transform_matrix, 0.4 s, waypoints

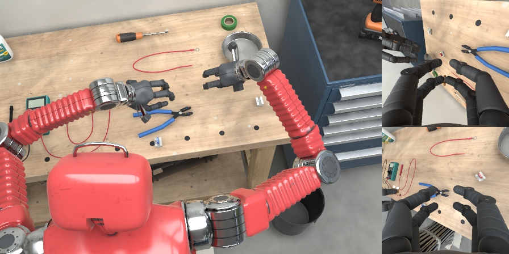R 529 -297 1065, 40 51 -77, 25 -86 -44, 30, tips 18 -23 147, 18 23 147, -18 23 147, -18 -23 146. L 492 -142 1074, 30 -66 -69, -6 71 -70, 12, tips 18 14 146, 18 -14 146, -18 -9 144, -18 7 144. Camera -255 -177 2243, 47 -2 -88, -14 -99 -5
right matrix: 0.884 0.250 0.395 0.529 0.016 -0.862 0.507 -0.297 0.467 -0.442 -0.766 1.065; gripper: 0.030; thumb: 0.018 -0.023 0.147; index: 0.018 0.023 0.147; middle: -0.018 0.023 0.147; ring: -0.018 -0.023 0.146
left matrix: -0.953 -0.056 0.299 0.492 -0.249 0.708 -0.661 -0.142 -0.174 -0.704 -0.689 1.074; gripper: 0.012; thumb: 0.018 0.014 0.146; index: 0.018 -0.014 0.146; middle: -0.018 -0.009 0.144; ring: -0.018 0.007 0.144

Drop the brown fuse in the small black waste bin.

right matrix: 0.917 0.284 0.279 0.526 0.048 -0.775 0.630 -0.253 0.395 -0.565 -0.725 1.089; ring: -0.018 -0.023 0.147
left matrix: -0.880 0.210 0.426 0.494 -0.150 0.728 -0.669 -0.135 -0.450 -0.653 -0.609 1.061; gripper: 0.013; index: 0.018 -0.015 0.146; middle: -0.018 0.010 0.135; ring: -0.018 -0.010 0.135
